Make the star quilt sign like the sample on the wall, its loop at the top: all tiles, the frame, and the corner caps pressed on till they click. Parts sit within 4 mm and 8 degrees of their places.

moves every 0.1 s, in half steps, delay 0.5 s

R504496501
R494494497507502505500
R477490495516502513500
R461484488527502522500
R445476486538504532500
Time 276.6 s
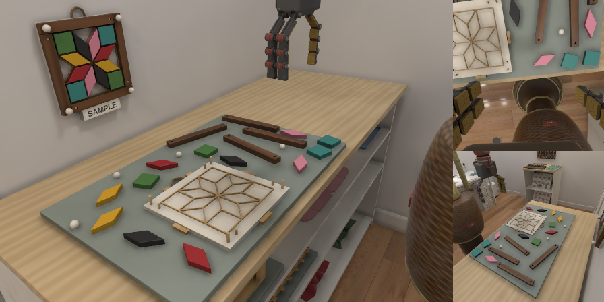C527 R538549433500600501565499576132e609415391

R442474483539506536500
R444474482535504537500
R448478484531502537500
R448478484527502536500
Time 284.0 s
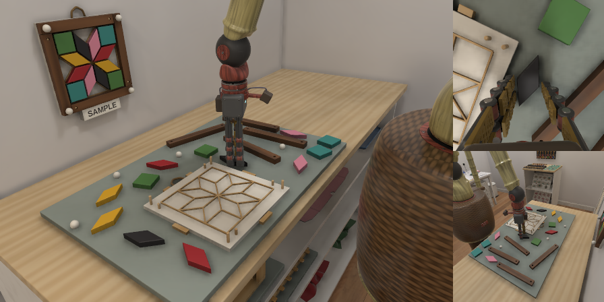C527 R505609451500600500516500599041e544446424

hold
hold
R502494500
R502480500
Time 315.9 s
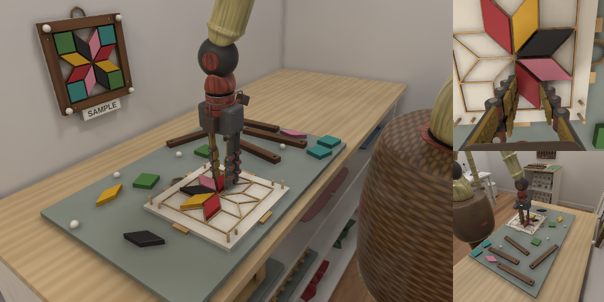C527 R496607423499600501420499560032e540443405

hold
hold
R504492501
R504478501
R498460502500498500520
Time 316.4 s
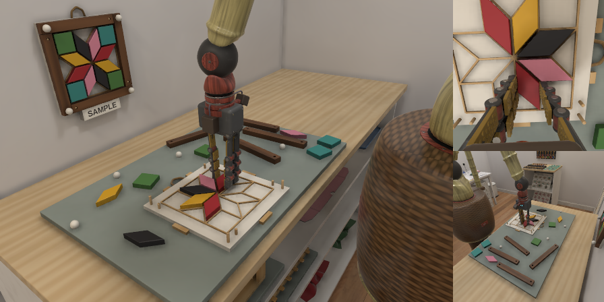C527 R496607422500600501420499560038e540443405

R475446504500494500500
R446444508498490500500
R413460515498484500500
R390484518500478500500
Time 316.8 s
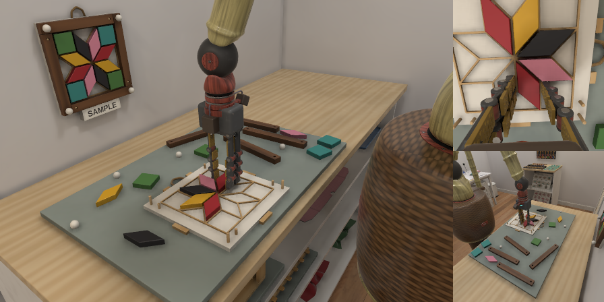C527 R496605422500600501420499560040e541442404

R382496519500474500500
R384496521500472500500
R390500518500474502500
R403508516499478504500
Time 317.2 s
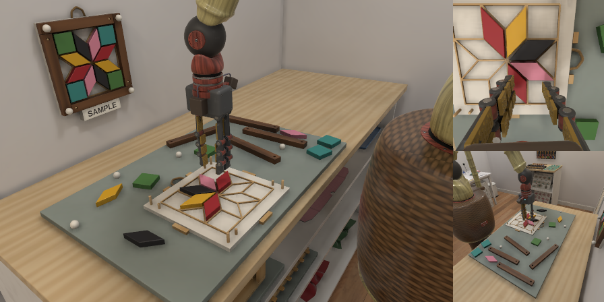C527 R485595424500600500415500553050e541440403

R430524512501484504500
R456536510502490502500
R481534503
R496522501499498504500
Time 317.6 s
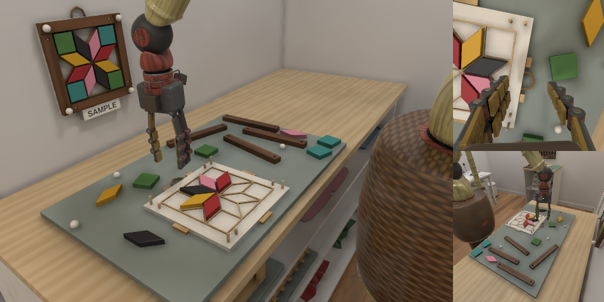C527 R458596429501600500407501536060e528451405

R504508501
hold
hold
hold
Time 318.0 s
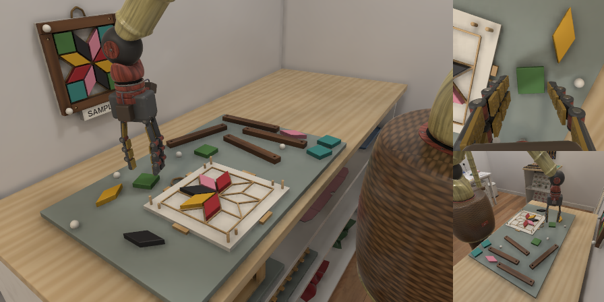C527 R447603431501600500404501527060e520461406

R502508500
R502516500
R504516499
R504510501
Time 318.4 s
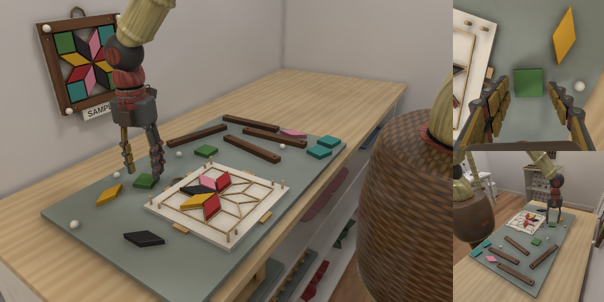C527 R447604431500600500404500527060e520462407

R504504501
hold
hold
R502496498500500500460
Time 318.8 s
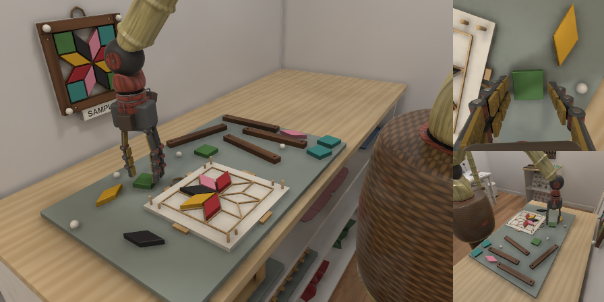C527 R447608431500600500404500527060e519464407

R502496498500500500460
R502496500500500500460
hold
R504496501500500500460
R504496501500500500460
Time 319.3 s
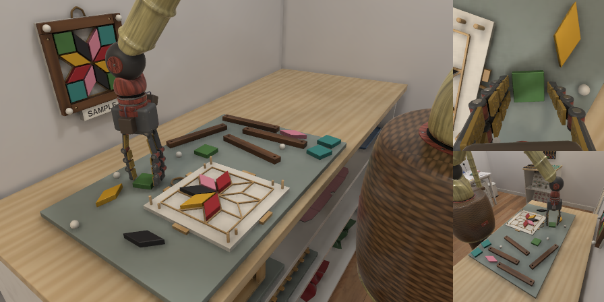C527 R447609431500600500404500527060e519464407

R504496501500500500490
R502496500500500500490
R502496498500500500490
hold
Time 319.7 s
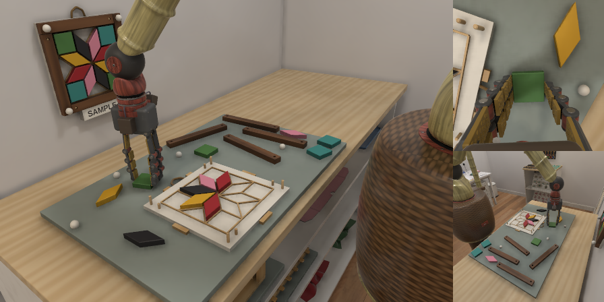C527 R447609431500600500404500527049e519464407

R504488501
R504472501
R509450493500504500500
R521436479498510498500
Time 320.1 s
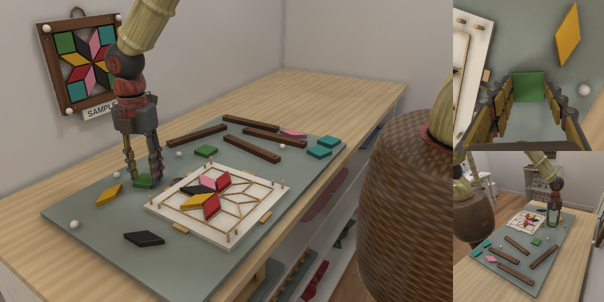C527 R447609431500600500404500527048e519464407

R543440458497518495500
R562460436495528493500
R574482426495532491500
R574494426496532489500
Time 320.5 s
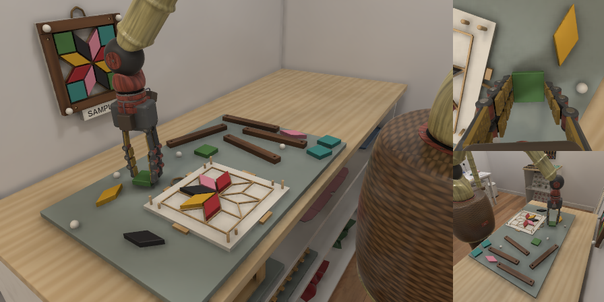C527 R447603430500600500404500528048e521461406

R562506438496528489500
R545520456495520491500
R528526474497512495500
R514524490498506498500
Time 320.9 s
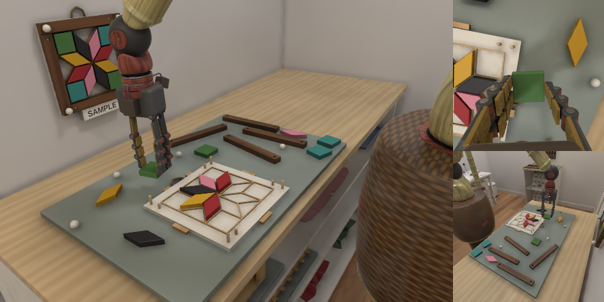C527 R459595418503600497411504545048e528450400

R504514499
hold
hold
hold
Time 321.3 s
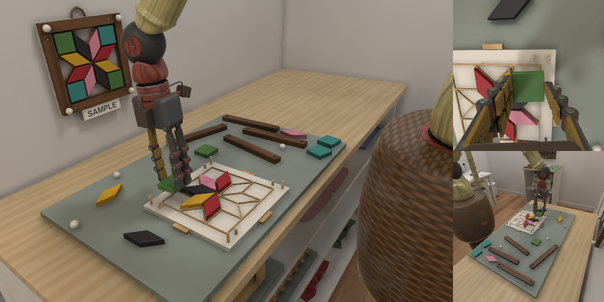C527 R469599407508599494420510559048e529448396

hold
R502504500
R504512501
R504514501
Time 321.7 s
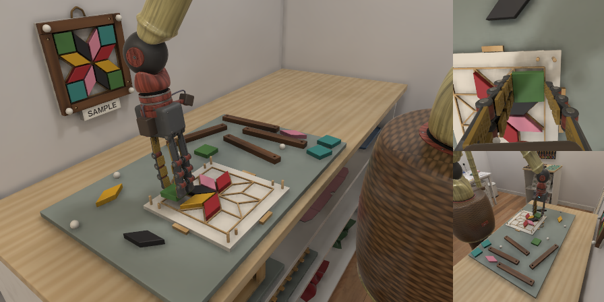C527 R469601407509599494420511559048e528450396

R502508500502500502500
R502506500
R504506501
hold
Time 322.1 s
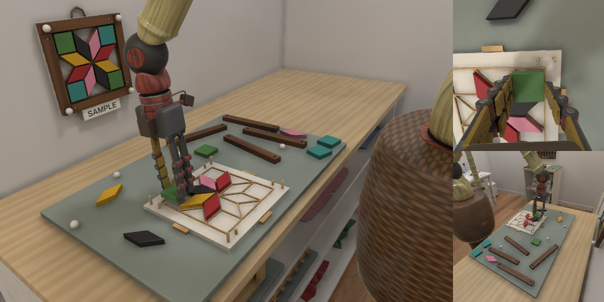C527 R469603407509599494420511559048e527451397

hold
hold
R504496499
hold
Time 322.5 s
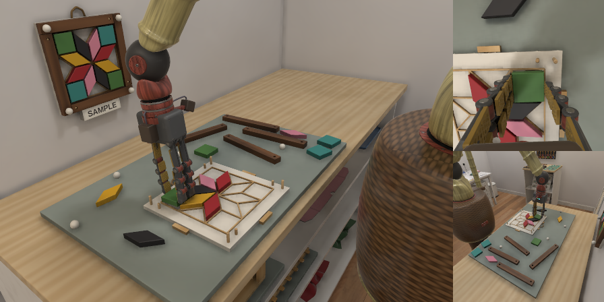C527 R469605407508600495420510559048e526452397

hold
R502496500500500500510
R502496500500500500508
hold
hold
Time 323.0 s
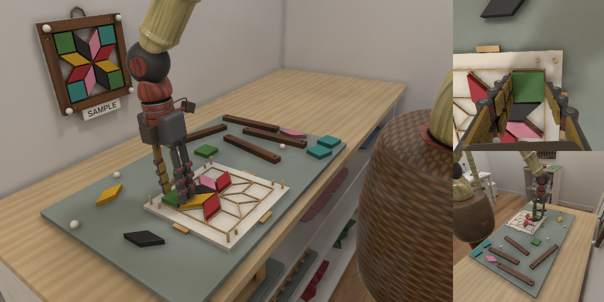C527 R469605407508600495420510559048e526452397

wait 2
R502488500
R502474500
R489458504500502500487
R468450509500506502500
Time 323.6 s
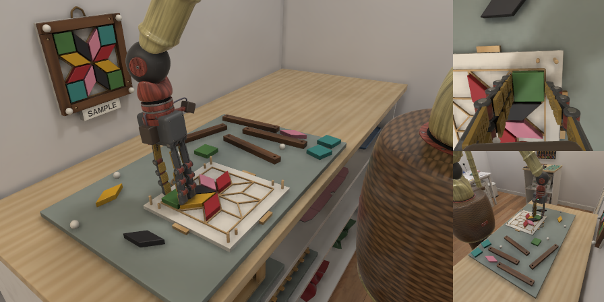C527 R469605407508600495420510559057e526452396

R439456515502508502500
R418476520504510503500
R404492522505514505500
R401498524507516507500
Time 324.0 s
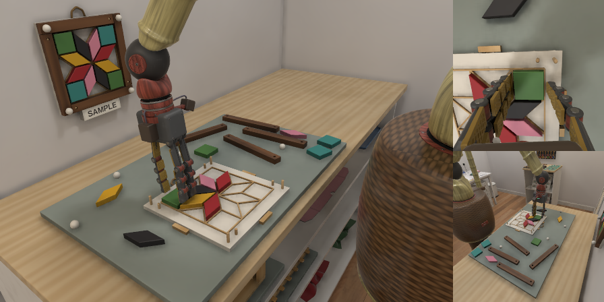C527 R469602407508600495420510559056e528450396

R405500524505514507500
R412506521505512509500
R429518518505510507500
R454532511503508505500
